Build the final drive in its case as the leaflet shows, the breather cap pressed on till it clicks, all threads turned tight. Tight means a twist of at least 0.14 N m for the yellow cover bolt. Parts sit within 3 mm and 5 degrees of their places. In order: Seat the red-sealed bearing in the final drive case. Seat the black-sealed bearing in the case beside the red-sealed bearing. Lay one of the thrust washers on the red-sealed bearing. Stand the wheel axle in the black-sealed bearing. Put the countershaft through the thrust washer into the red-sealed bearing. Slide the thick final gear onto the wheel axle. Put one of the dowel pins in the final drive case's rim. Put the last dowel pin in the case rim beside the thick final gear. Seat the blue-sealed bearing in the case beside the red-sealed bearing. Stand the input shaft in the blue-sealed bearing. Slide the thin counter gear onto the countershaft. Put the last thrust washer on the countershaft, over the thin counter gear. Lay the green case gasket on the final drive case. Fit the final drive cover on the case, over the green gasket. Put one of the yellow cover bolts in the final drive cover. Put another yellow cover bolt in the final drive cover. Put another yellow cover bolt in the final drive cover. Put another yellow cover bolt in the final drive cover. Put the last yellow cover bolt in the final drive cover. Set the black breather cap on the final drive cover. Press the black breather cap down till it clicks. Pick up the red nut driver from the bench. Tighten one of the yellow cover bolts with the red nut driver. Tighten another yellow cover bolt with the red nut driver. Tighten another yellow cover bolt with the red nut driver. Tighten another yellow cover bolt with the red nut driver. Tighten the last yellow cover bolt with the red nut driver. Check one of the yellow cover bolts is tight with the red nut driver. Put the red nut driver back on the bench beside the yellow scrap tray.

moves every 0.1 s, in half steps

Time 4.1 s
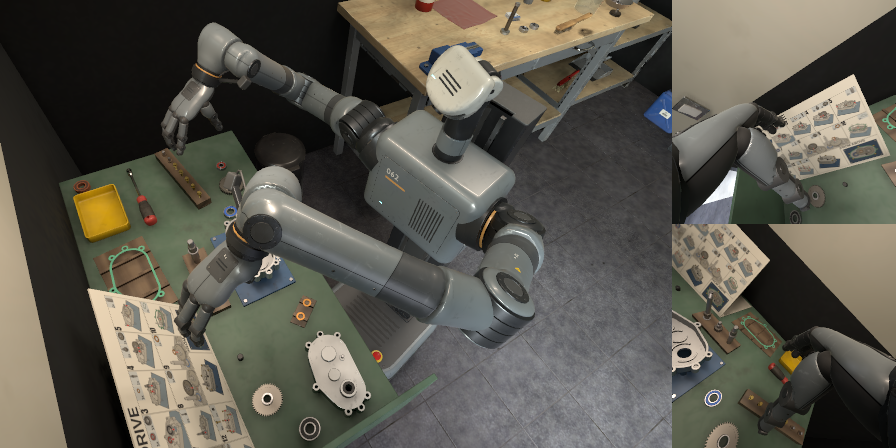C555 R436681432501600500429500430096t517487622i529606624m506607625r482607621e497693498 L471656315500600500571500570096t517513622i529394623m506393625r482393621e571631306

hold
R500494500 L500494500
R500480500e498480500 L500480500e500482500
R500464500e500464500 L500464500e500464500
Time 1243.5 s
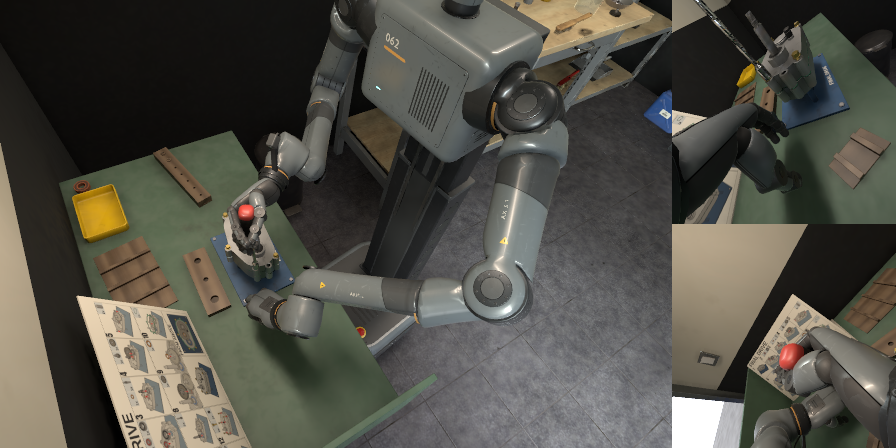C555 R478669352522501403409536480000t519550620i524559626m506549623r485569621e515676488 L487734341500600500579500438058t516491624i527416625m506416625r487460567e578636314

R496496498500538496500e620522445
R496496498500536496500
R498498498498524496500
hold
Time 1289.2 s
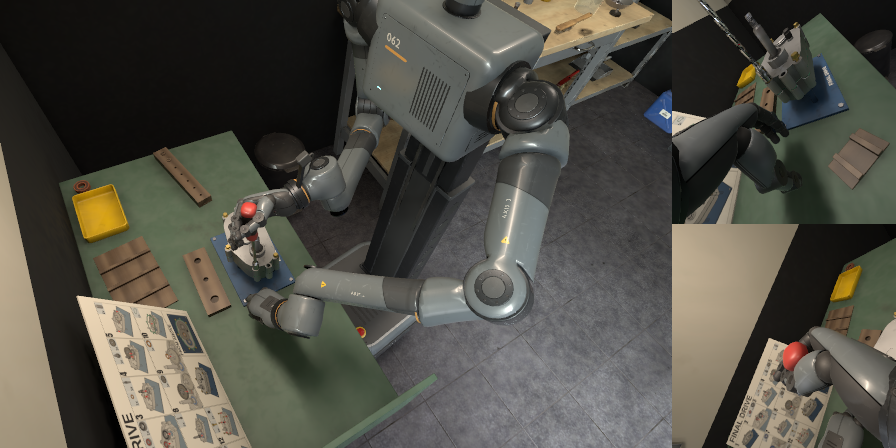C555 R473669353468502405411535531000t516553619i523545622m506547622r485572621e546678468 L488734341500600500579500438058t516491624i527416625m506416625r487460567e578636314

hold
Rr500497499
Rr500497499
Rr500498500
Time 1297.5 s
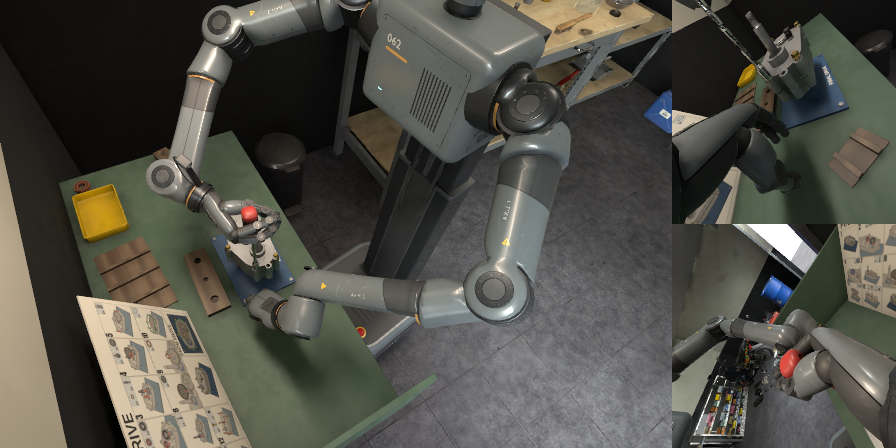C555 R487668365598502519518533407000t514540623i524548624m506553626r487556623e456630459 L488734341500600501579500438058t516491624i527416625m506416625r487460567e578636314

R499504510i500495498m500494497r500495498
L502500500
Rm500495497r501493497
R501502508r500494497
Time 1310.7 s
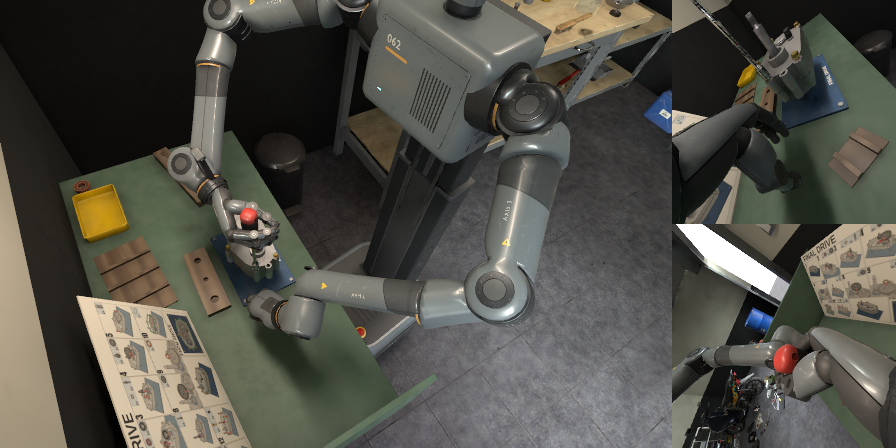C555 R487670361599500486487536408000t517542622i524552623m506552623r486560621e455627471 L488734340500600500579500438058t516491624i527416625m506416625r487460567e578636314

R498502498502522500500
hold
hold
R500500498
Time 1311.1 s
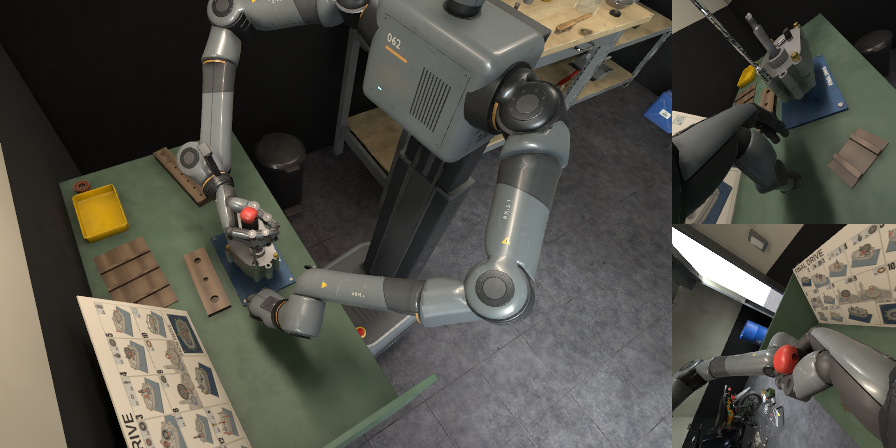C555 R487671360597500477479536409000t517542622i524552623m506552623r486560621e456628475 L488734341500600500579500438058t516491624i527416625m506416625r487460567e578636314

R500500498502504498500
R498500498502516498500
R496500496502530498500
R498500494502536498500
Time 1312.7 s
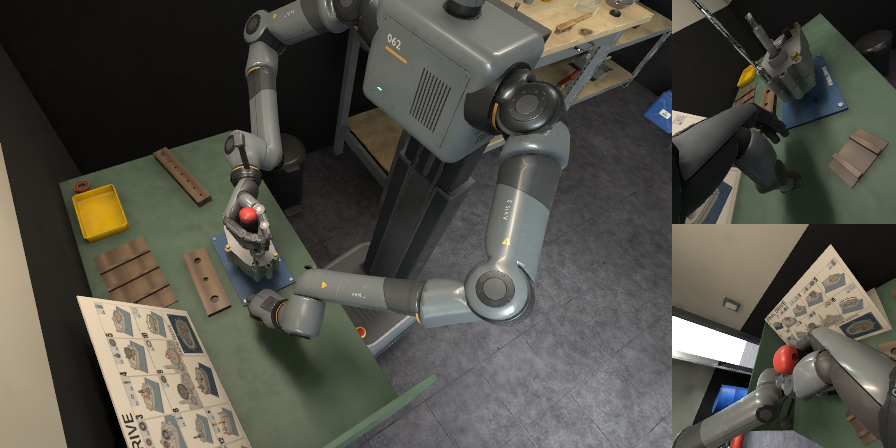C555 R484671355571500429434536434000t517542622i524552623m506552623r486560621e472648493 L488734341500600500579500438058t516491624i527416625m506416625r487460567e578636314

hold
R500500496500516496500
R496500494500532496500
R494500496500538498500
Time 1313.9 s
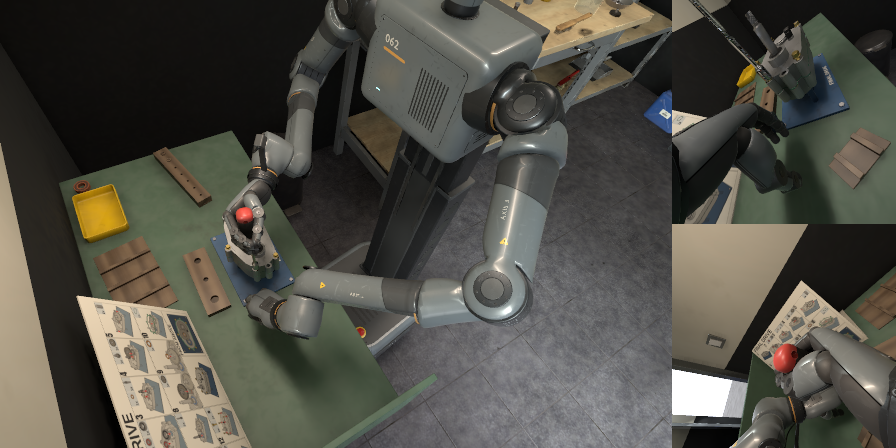C555 R479671353538501408414536464000t519545620i524556624m506550623r486561621e504672491 L487734341500600500579500438058t516491624i527416625m506416625r487460567e578636314

R500500496500536494500e617540459
R502500496499524492500
R502500498r500499500
hold
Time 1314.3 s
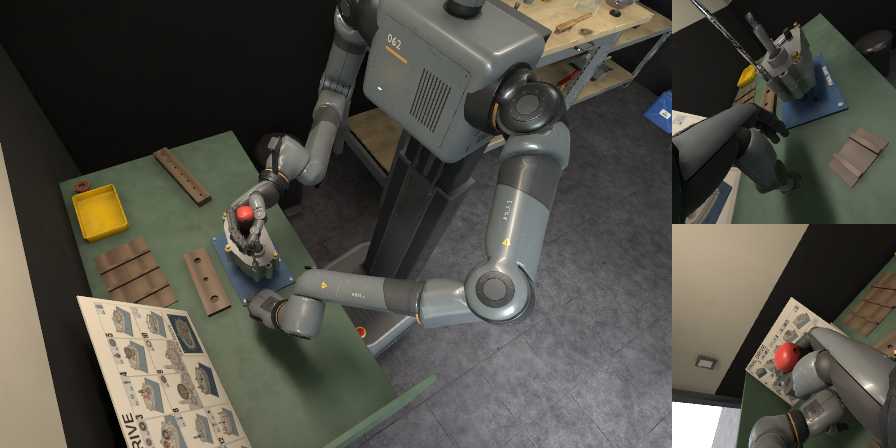C555 R478671352523501403408534479000t519547620i524557625m506550622r486563621e520677486 L488734341500600500579500438058t516491624i527416625m506416625r487460567e578636314

hold
Ri499491497
hold
hold
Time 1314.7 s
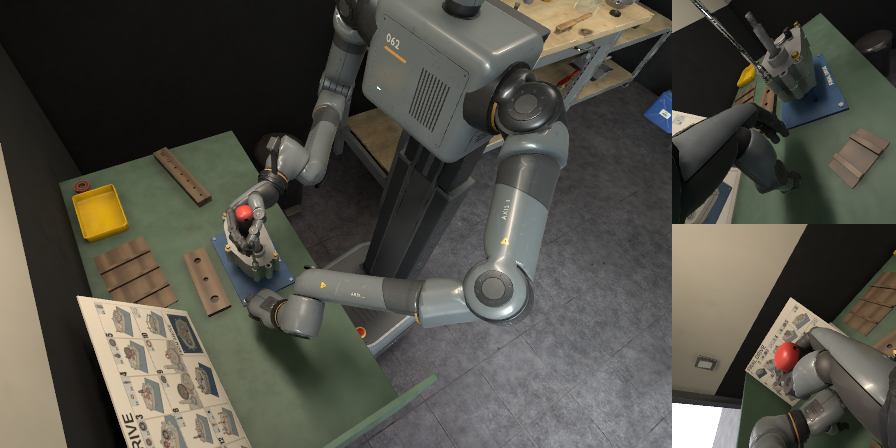C555 R478671352523501403409535479000t519547620i524557625m506550622r486564621e520677486 L488734341500600500579500438058t516491624i527416625m506416625r487460567e578636314

hold
R506500498499504492500
R504500498499514492500
R502498498499524492500
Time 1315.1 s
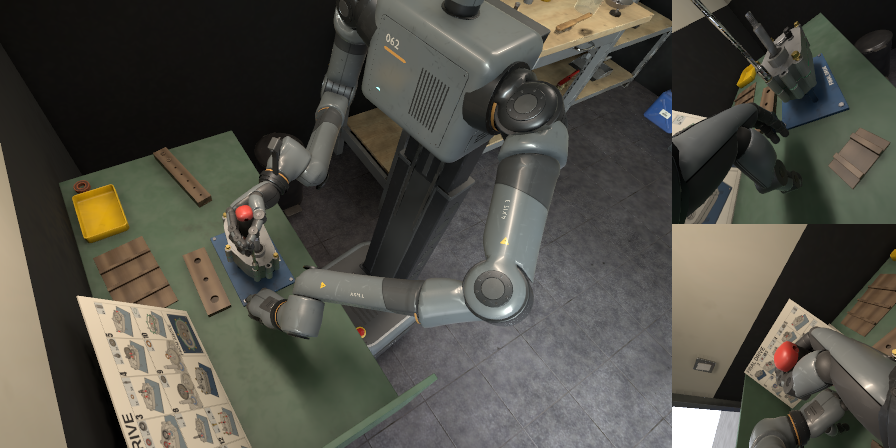C555 R477671352519501402408535483000t519547620i524557625m506550622r486564621e524678484 L488734341500600500579500438058t516491624i527416625m506416625r487460567e578636314

R504498496499520492500
hold
hold
hold
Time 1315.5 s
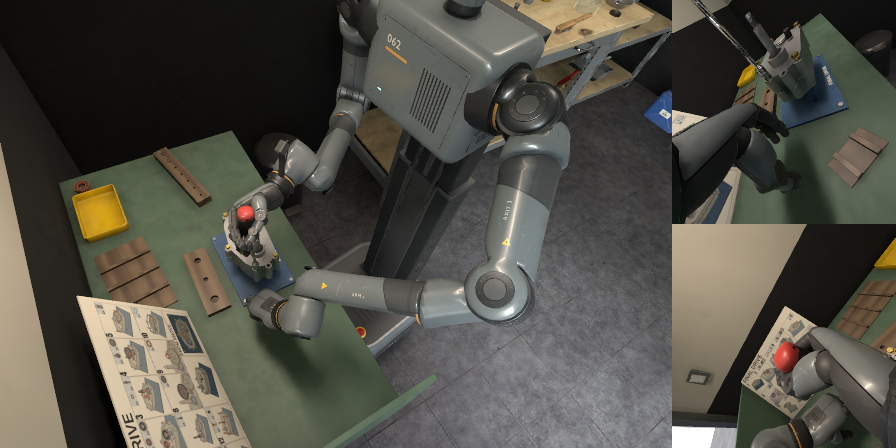C555 R477671352511501401407534490000t519547620i524557625m506550622r486564621e533679480 L488734341500600500579500438058t516491624i527416625m506416625r487460567e578636314

R500500500497514490500
R498498498497526490500
R504498496499520492500
hold
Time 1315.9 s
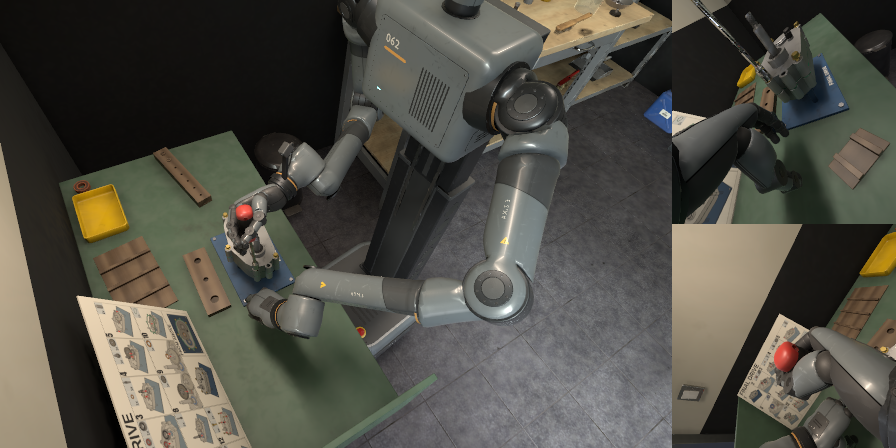C555 R475671352500501400406535501000t519547620i524557625m506550622r486564621e544678474 L488734341500600500579500438058t516491624i527416625m506416625r487460567e578636314

hold
hold
Re500500498
R508498495497502492500e483502507
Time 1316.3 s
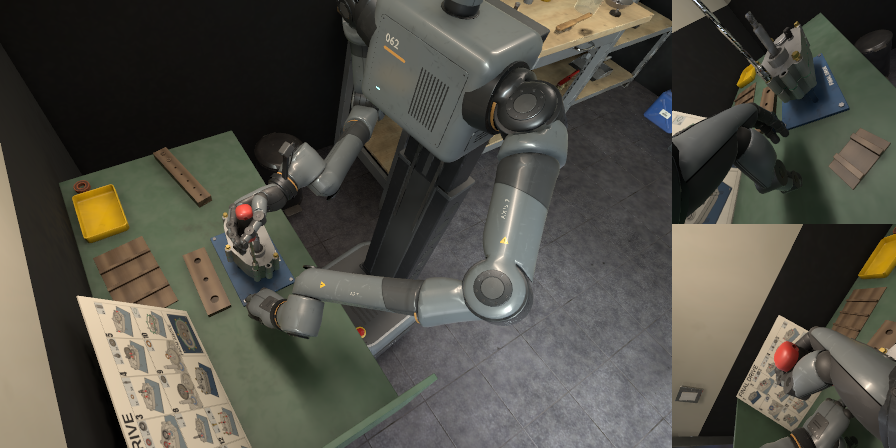C555 R475671353499501400406535501000t519547620i524557625m506550623r486563621e544678474 L487734341500600500579500438058t516491624i527416625m506416625r487460567e578636314

Re463504515
Re450506520
R504500498497504492500e452504518
R502498498497514492500e494502494
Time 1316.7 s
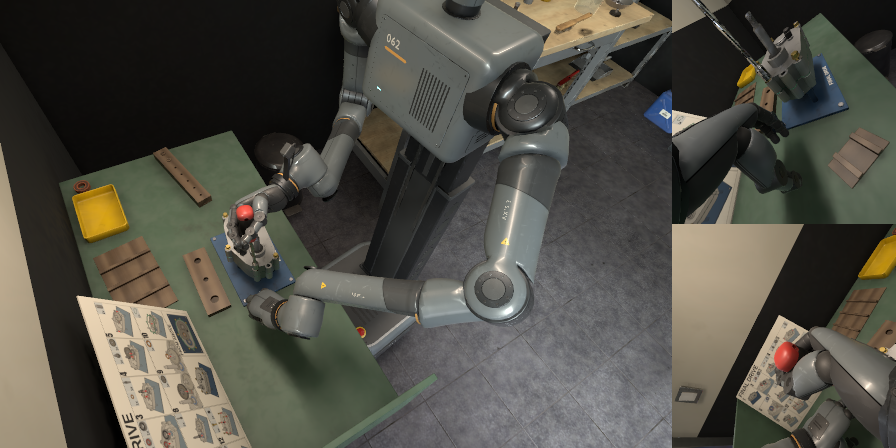C555 R475671352498502400406535503000t519547620i524557625m506550623r486564621e534679479 L488734341500600500579500438058t516491624i527416625m506416625r487460567e578636314

R500498498495524492500e530500472
R504498496495520492500
hold
hold
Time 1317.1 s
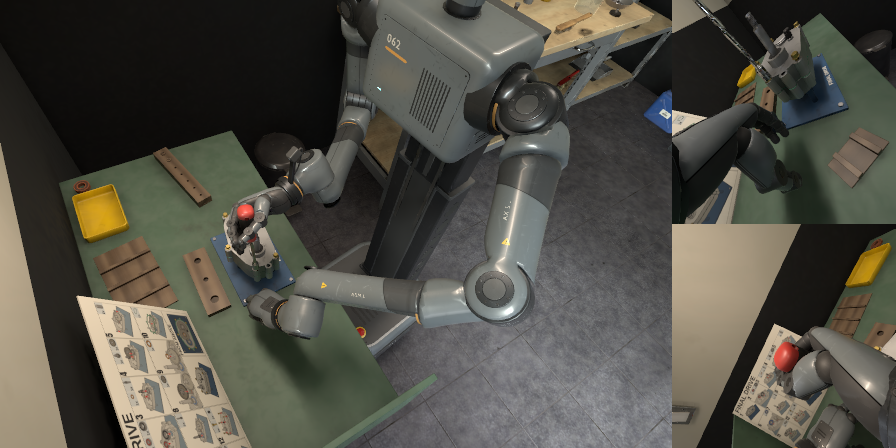C555 R474671352486501401407535513000t519547620i524557625m506550622r486564621e538679475 L488734341500600500579500438058t516491624i527416625m506416625r487460567e578636314

hold
R506498494496500496500
R509498493498500500500t499497501i500495498m500505501r500499499
R510498495498494504500t498486503i500504499m500512502r500503500
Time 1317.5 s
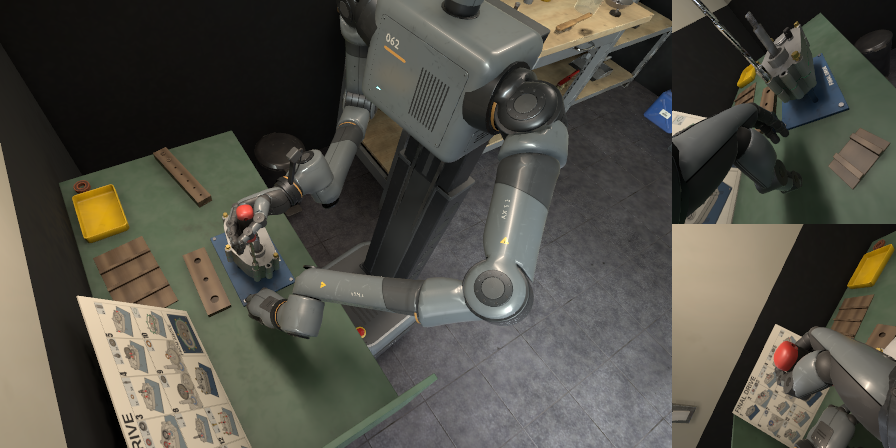C555 R474671352487501401406533513000t519547620i524557625m506551623r486563621e538679475 L488734341500600500579500438058t516491624i527416625m506416625r487460567e578636314

R510498499498486506500t498479504i501511500m500515502r500505500
R508498503499474508500t498481503i501512500m500515501r500505500
R508500505499462510500
R512500505499450510500r500502500e403486559
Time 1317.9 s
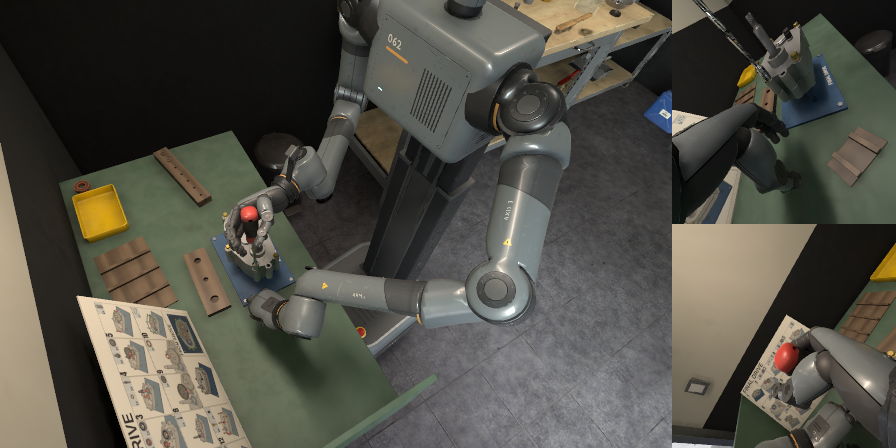C555 R477671352506500400404526494025t517526624i525568625m506568624r486568621e528679482 L488734341500600500579500438058t516491624i527416625m506416625r487460567e578636314

R516500503498438506500e367468562
R522500506498426504500e319436563
R521500510500418502500
R515500515500412500500
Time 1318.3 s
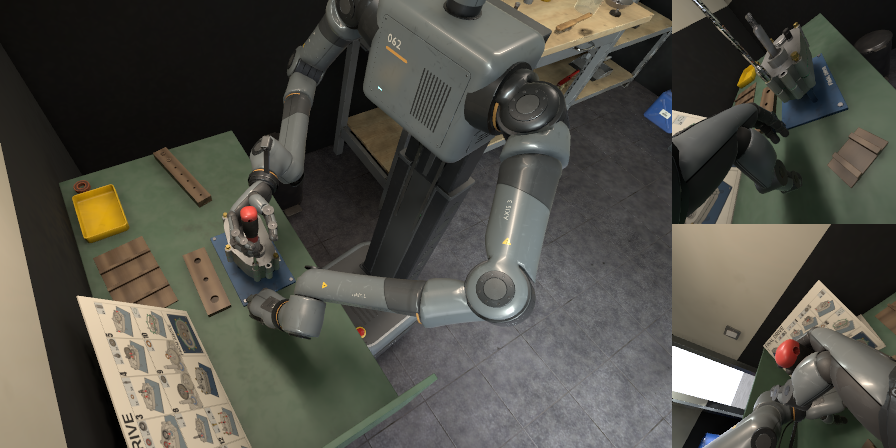C555 R484671354556499417420522445028t517524624i526569624m506569624r485569621e493666494 L488734341500600500579500438058t516491624i527416625m506416625r487460567e578636314

R509502519502410500500
R504502522504410500500
R504500522504414500500
R504500522506420502500
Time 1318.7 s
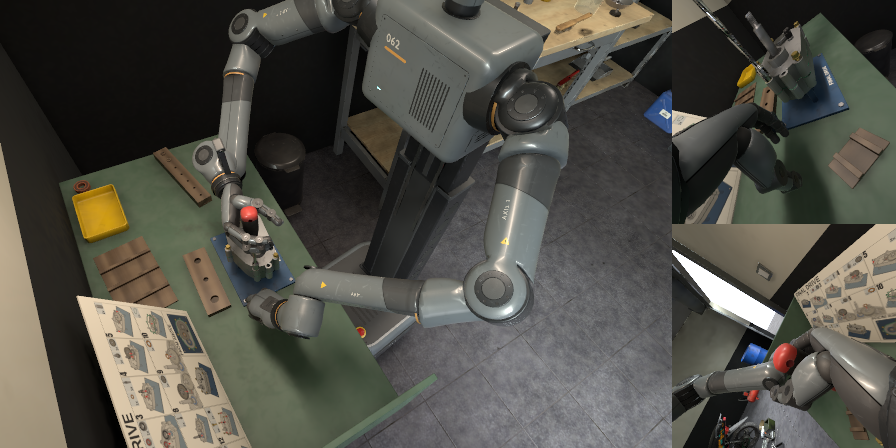C555 R487671360595498468470523407028t517524624i526569624m506569624r485569621e464642481 L488734341500600500579500438058t516491624i527416625m506416625r487460567e578636314

R504500520506426502500
R501500518508438503500
R499502512510452503500
R500502506508472503500
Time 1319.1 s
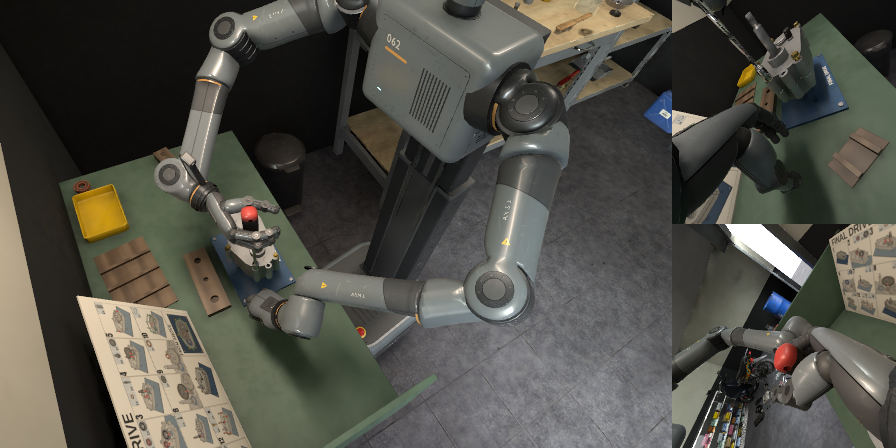C555 R487670365599499513513527405028t517524624i526569624m506569624r485569621e458635462 L488734341500600500579500438058t516491624i527416625m506416625r487460567e578636314

hold
R504502502
hold
hold
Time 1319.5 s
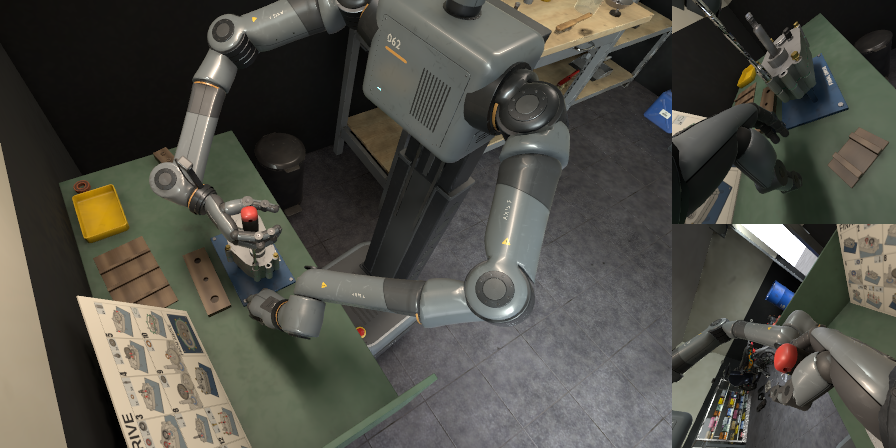C555 R487670366598499518517529406028t517524624i526569624m506569624r485569621e458635460 L488734341500600500579500438058t516491624i527416625m506416625r487460567e578636314

R500500500
hold
hold
hold
hold
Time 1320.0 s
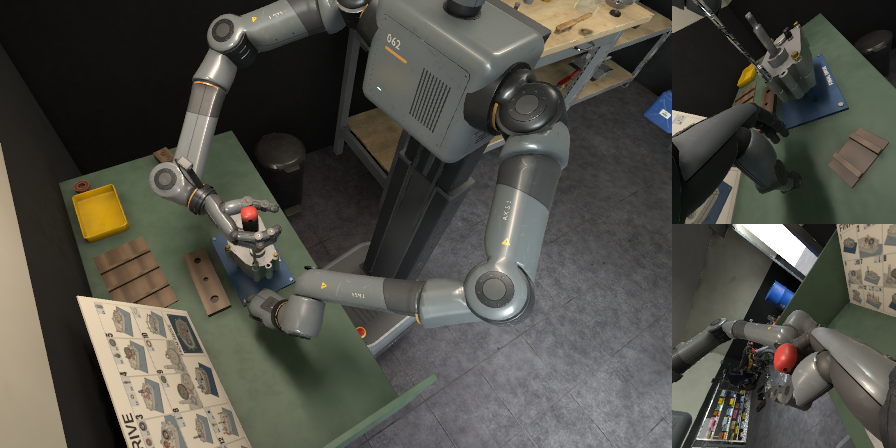C555 R487670366598499518517529406028t517524624i526569624m506569624r485569621e458635460 L488734341500600500579500438058t516491624i527416625m506416625r487460567e578636314

hold
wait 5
R502500500t500506500i500496500m500496500r500495500
R504500498500498500500t500507500
Ri500496500m500495500r500495500
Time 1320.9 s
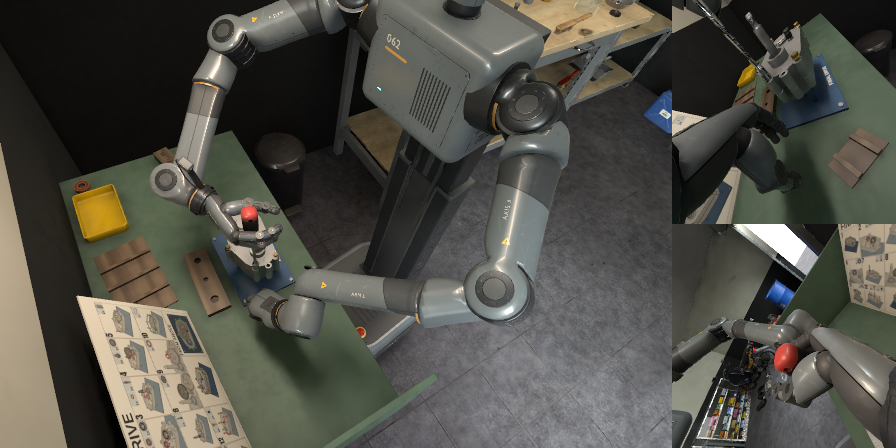C555 R488670366598499518518529406020t517530624i525566624m506566624r486565621e458635460 L488734341500600500579500438058t516491624i527416625m506416625r487460567e578636314

R502500500504500500500t500505500i500496500m500495500r500495500
Rt500505500i500496500m500495500r500495500
R500500500504500502500i500496500m500495500r500495500
R500500500506500502500t500505500i500495500m500495500r500495500
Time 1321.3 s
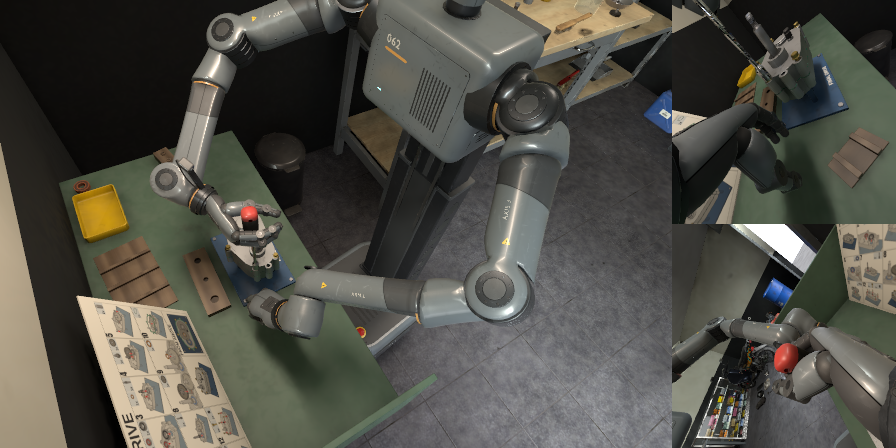C555 R488671366598500518517532407010t517535624i525561625m506560624r486560621e458634460 L488734341500600500579500438058t516491624i527416625m506416625r487460567e578636314

Rt500505500i500495500m500495500r500495500
Rt500505500i500495500m500495500r500495500
Rt500506500i500495500m500495500r501494500
R502500500502502500500i500495500m500495500
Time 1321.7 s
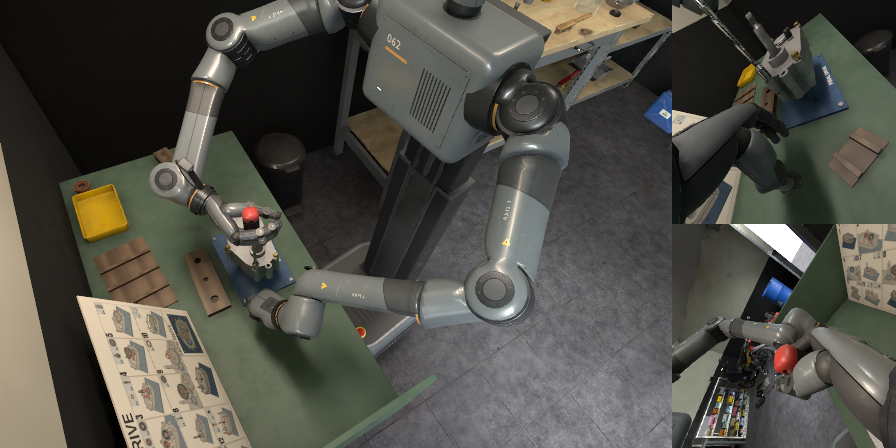C555 R488670365598500518517532407001t515537625i524555625m506554625r487556622e458634459 L488734340500600500579500438058t516491624i527416625m506416625r487460567e578636314

Ri500495500
R500502504t503514496i500495498m500497499r501493499
Rt504525491i499490496m500495498
Rt506532486i499486493m500493496
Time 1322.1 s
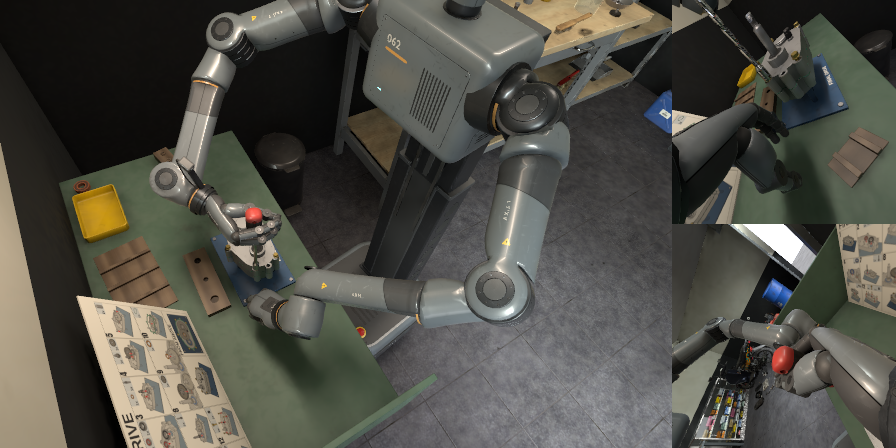C555 R488670365598501518517531407000t515541624i524551624m506552625r487555623e458634460 L488734341500600500579500438058t516491624i527416625m506416625r487460567e578636314

hold
Rt504520490r501491496
Rt504512494m500498499r501493497
Ri500495498
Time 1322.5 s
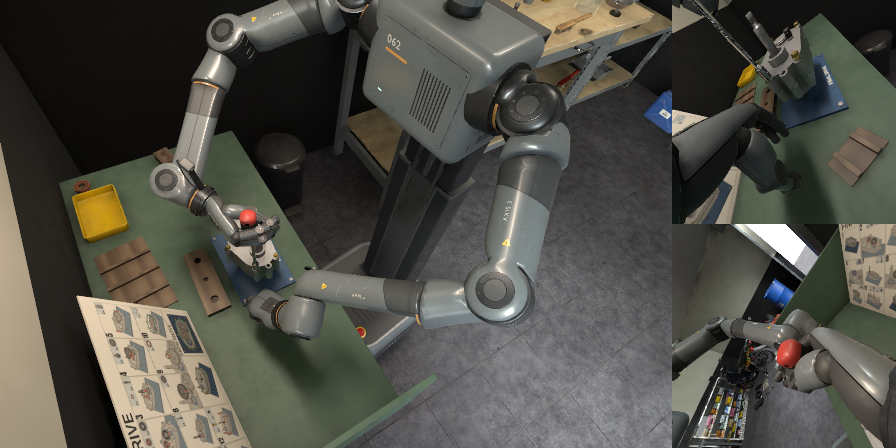C555 R488670365598501518517530406000t516560615i523543620m506546621r487554622e458634459 L488734340500600500579500438058t516491624i527416625m506416625r487460567e578636314

Rr500496498
Rt503504499r501493497
Rr501494497
hold
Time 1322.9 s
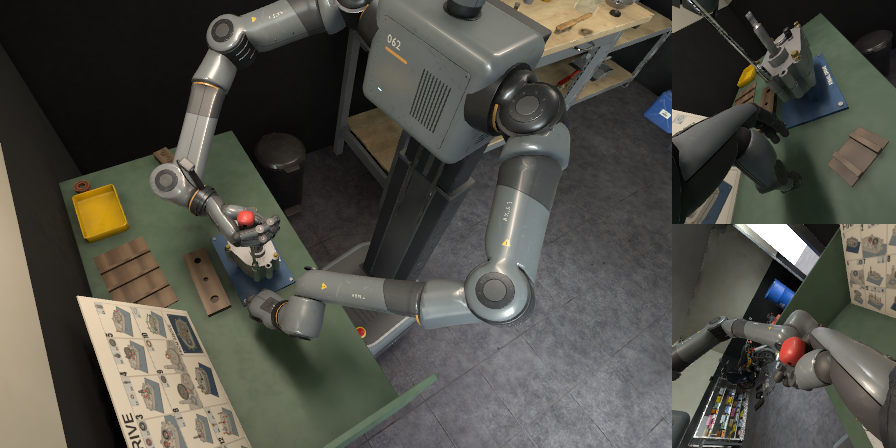C555 R488670365598501519518529406000t516564614i523542620m506546621r487552620e458634459 L488734340500600501579500438058t516491624i527416625m506416625r487460567e578636314

R497502508512504499500
Rr500499500
R494502506510504501500
hold
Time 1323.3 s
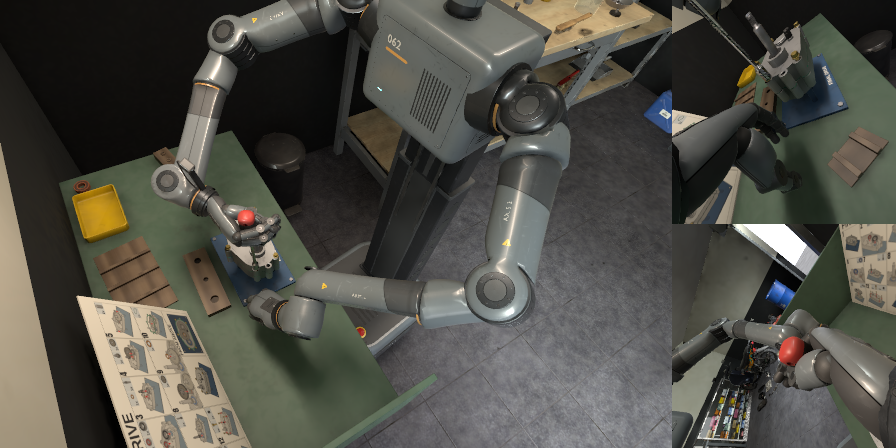C555 R488670365598499518518529406000t516564614i523542620m506545621r487553620e458635459 L488734340500600501579500438058t516491624i527416625m506416625r487460567e578636314

Rr500498499
R494502506
hold
Rr500498499
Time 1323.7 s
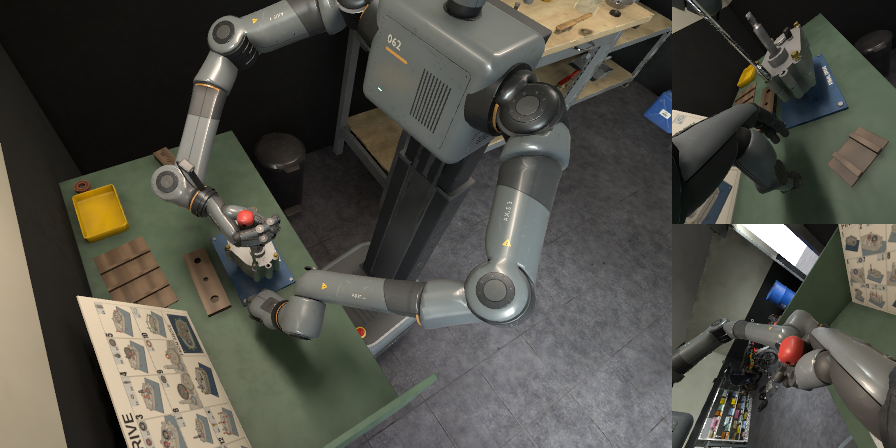C555 R488670365598498518518529406000t516564614i523542620m506545621r487554620e458635459 L488734340500600501579500438058t516491624i527416625m506416625r487460567e578636314

R496502506512504505500r500498499
R495500508512506505500
Rr500498499
hold
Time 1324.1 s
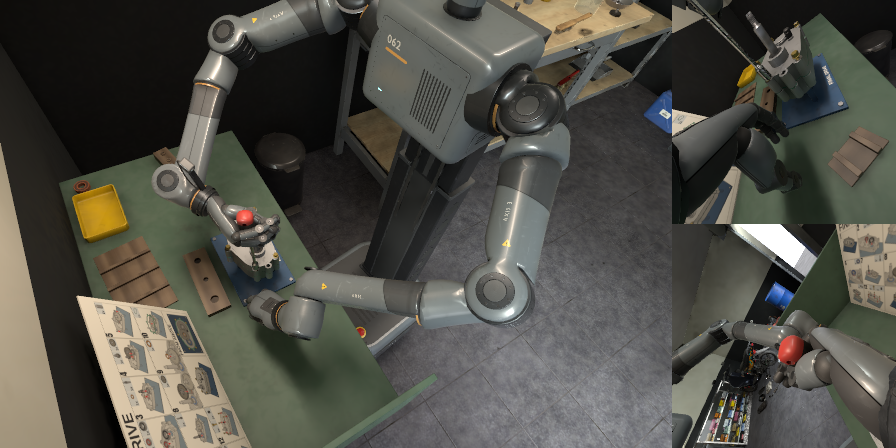C555 R488671365599498517516529406000t516564614i523542620m506545621r487555620e458635460 L488734340500600501579500438058t516491624i527416625m506416625r487460567e578636314

R496500506r500499500
hold
hold
hold
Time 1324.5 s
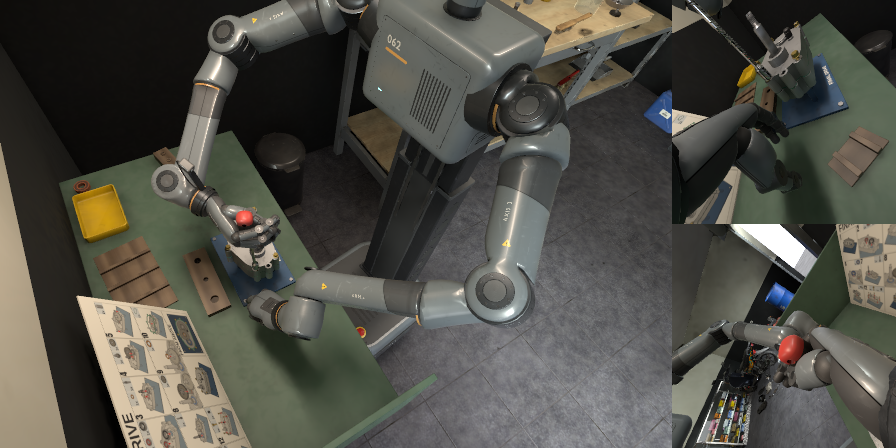C555 R488671365599498517516529406000t516565614i523542620m506545620r486558621e458635460 L488734340500600501579500438058t516491624i527416625m506416625r487460567e578636314

Rr500496498
R497500510512504505500r500496499
Rr500496499
Rr500496499
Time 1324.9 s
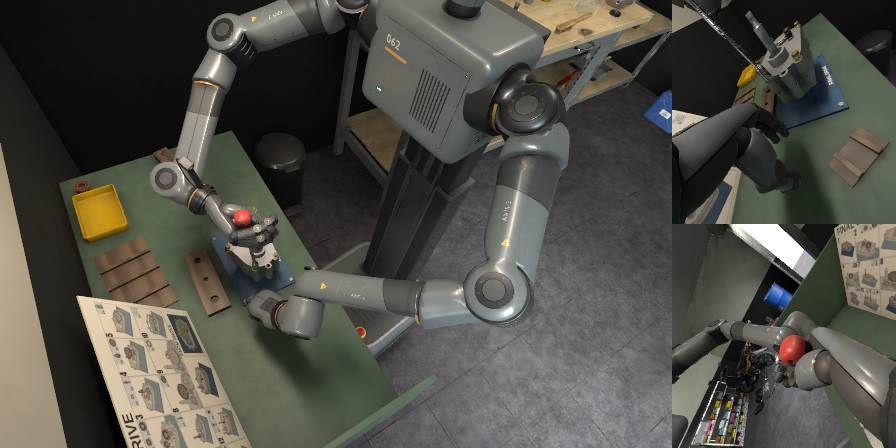C555 R487671365599501516515529405000t516564613i523542619m506545620r486562622e458635461 L488734340500600501579500438058t516491624i527416625m506416625r487460567e578636314

hold
Rr500495498
Rr500496499
hold
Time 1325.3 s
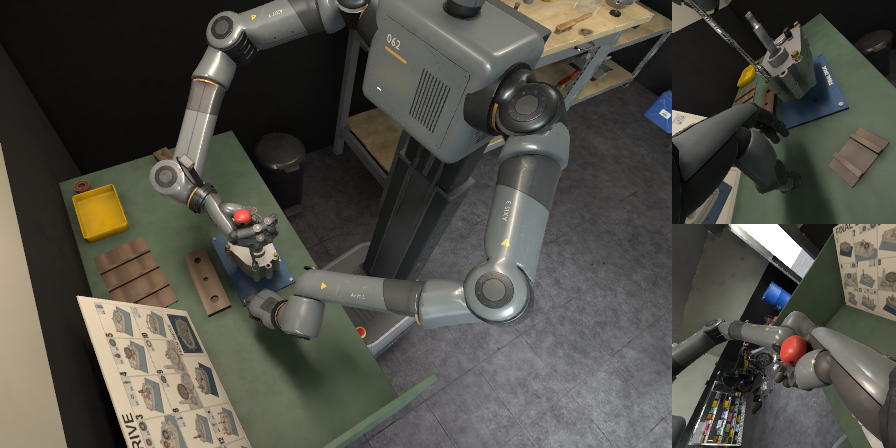C555 R487671365599502515514530406000t516564613i523542619m506545620r486565621e458634461 L488734341500600500579500438058t516491624i527416625m506416625r487460567e578636314

Rr500497499
hold
Rr500496499
R508500505506500494500r500497499
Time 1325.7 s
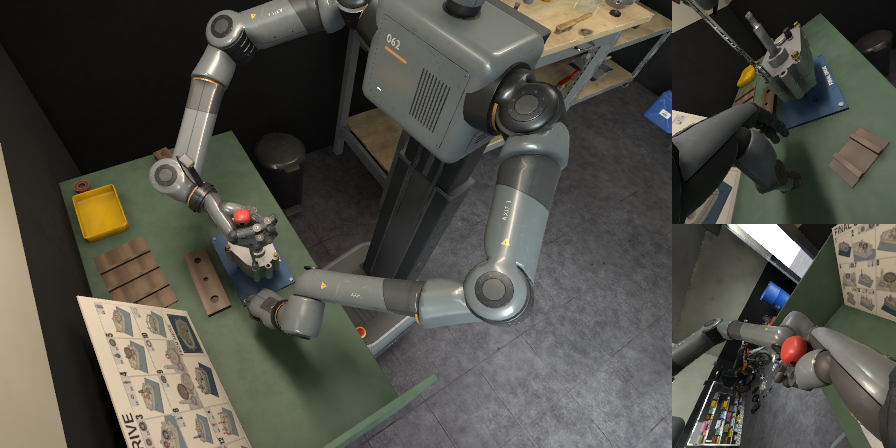C555 R487671365599503515514531406000t516564613i523542619m506545620r486567621e457633461 L488734341500600500579500438058t516491624i527416625m506416625r487460567e578636314

R510500505503500492500
R514500507497502492500r500497499
R517502507495500492500r500498500
R516502505495500492500
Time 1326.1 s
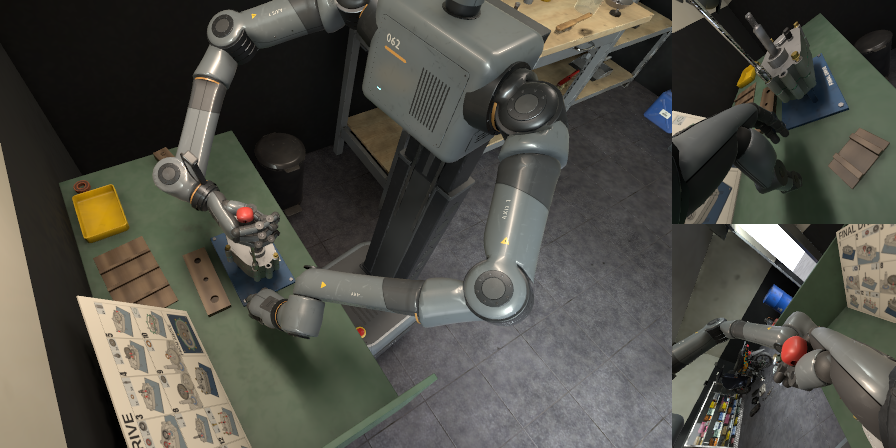C555 R488670366599504515513527405000t516564613i523542619m506545620r486568620e458634463 L488734341500600500579500438058t516491624i527416625m506416625r487460567e578636314

R512502501497500490500r500498500
hold
hold
hold
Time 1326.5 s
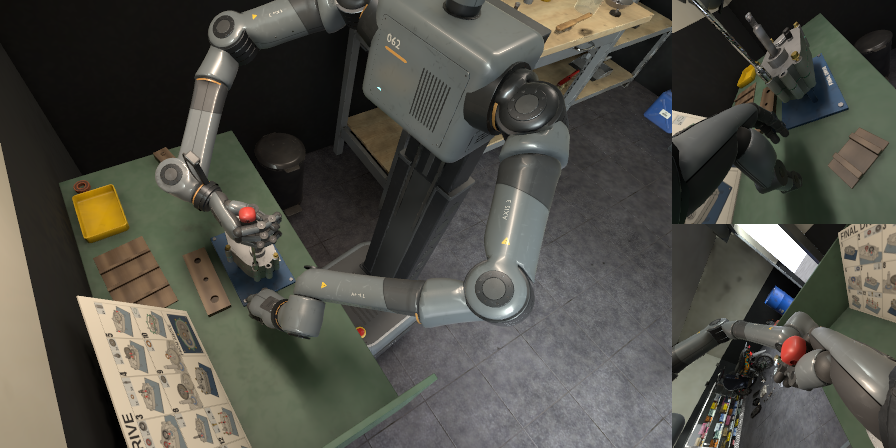C555 R489670366599503514513526404000t516565613i523542619m506545620r485569621e458635463 L488734341500600500579500438058t516491624i527416625m506416625r487460567e578636314

hold
hold
R504500500
hold
hold
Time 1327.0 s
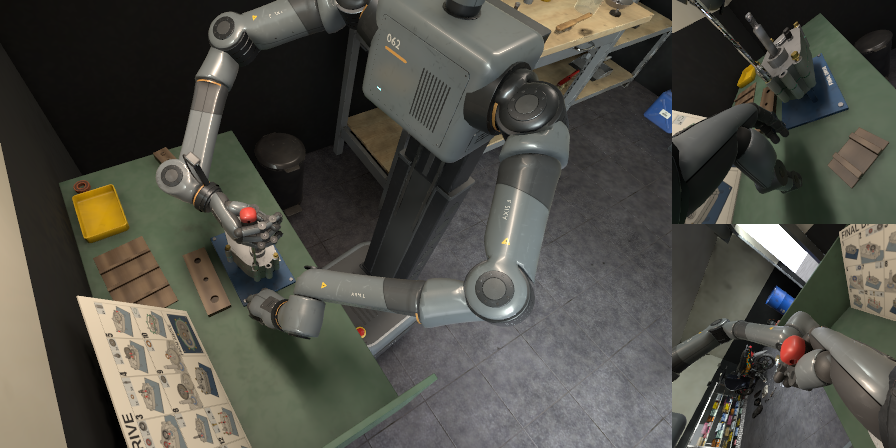C555 R489670366599502515514525404000t516565613i523542619m506545620r485569621e458635463 L488734341500600500579500438058t516491624i527416625m506416625r487460567e578636314

hold
R504500494500508496500
R505500490500516496500
R503500492500514494500
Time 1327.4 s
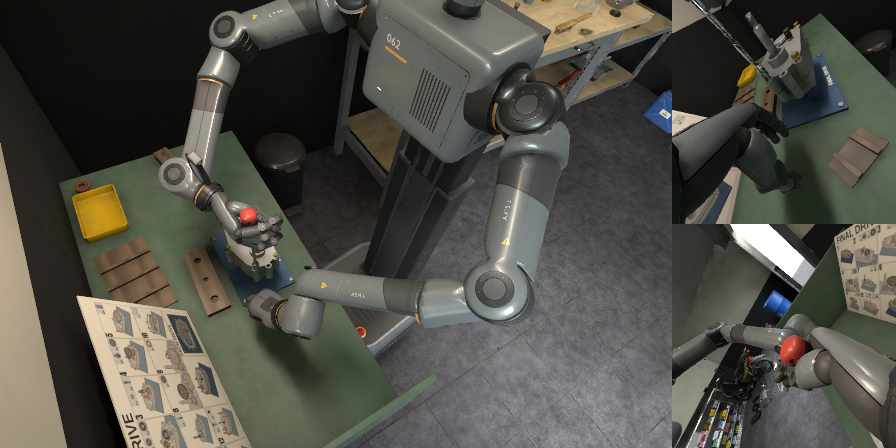C555 R489670365600502509508525404000t516565613i523542620m506545620r485569621e458635465 L488734341500600500579500438058t516491624i527416625m506416625r487460567e578636314

hold
Rt503498502i500499500m500500501r500498500
Rt503500501i500498500
Rt503501500i500497499
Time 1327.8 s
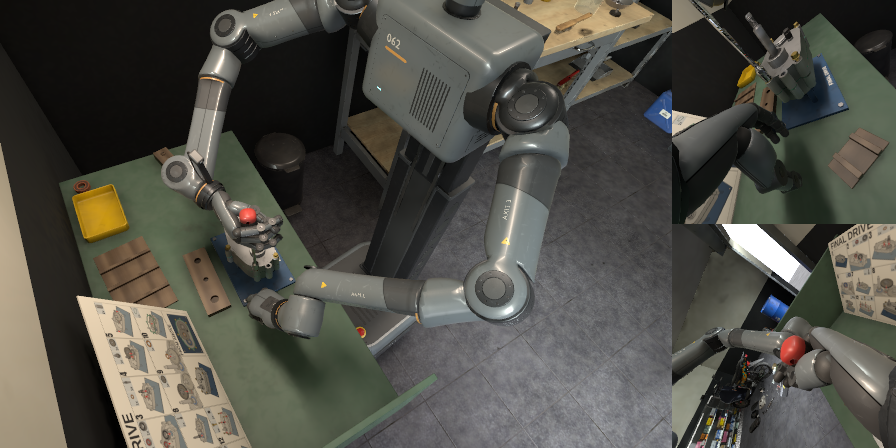C555 R489670364600501506505526404000t516564614i523543620m506546621r485570621e458636466 L488734341500600500579500438058t516491624i527416625m506416625r487460567e578636314

Rt503500501i500498499
R502502498498500496500t502494503i500501500m500501501r500498500
R502502496498508496500t502492505i500502502
R503502492498516496500t502491505i500503502m500502502r500498500
R502500494498514496500t502495504i500501501
